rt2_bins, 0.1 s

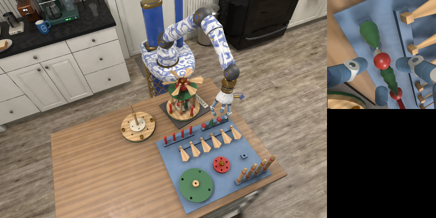R 624 83 91, 19 -21 -96, 61 -74 29, 42, tips 0 -29 146, 25 15 146, -25 15 147. Base. Camera 1164 -388 1033, -59 17 -79, 37 92 -8

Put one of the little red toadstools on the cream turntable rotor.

0 129 128 127 128 128 128 180 128 128 128 128 128 128 128 128 128 128 128 128
